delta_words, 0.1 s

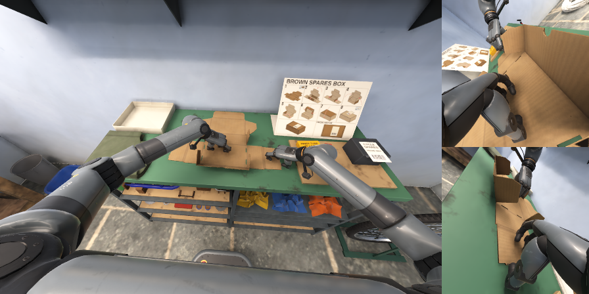R 274 604 414, -1 98 21, -80 -14 58, 30, tips 16 14 108, 27 77 109, 6 44 75, -13 41 67. L -10 605 491, 3 98 18, -100 2 3, 28, tips 17 -15 108, 27 -77 108, 6 -44 75, -13 -40 67. Base. Head 4 50. Camera 609, 0 76 65, 100 0 0

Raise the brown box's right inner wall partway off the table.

R left 3 down 1 away 3 tipleft 1 close 3t503503499i500500500m500500500r500499500 L left 2 down 19 tipleft 1 open 7t500500501i501487506m500500500r500500500 B500500500
